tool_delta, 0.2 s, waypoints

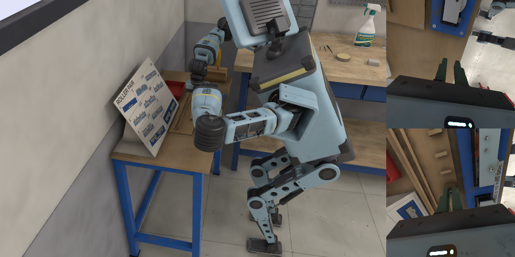R 28 914 1401, 0 100 1, 98 0 -22, 8. L 69 879 1114, 0 100 0, 98 0 -21, 18. Base. Camera 951, 1 61 79, 100 -1 0

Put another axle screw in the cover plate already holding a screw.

R500500493500500500492 L500500500 B500500500
